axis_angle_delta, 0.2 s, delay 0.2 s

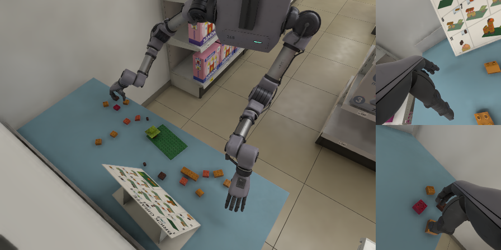R 250 -699 67, 0 -2 -100, 1 -100 2, 53, tips 15 13 124, 24 81 125, 5 81 125, -11 40 66, -27 38 59. L 621 139 103, 0 0 -100, -100 0 0, 96, tips 15 12 123, 26 -105 124, 5 -106 125, -16 -106 122, -40 -102 103. Base. Camera 1046 139 1121, -56 -26 -79, -38 93 -4

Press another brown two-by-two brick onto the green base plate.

right position: -3.4 -6.9 -1.1; rotation: -0.01 0.03 -1.00 14.1; gripper: 5.3; thumb: 0.0 0.0 0.0; index: 0.0 0.0 0.0; middle: 0.0 0.0 0.0; ring: 0.0 0.0 0.0; little: 0.0 0.0 0.0
left position: 0.0 0.0 0.0
base: 0.0 0.0 0.0
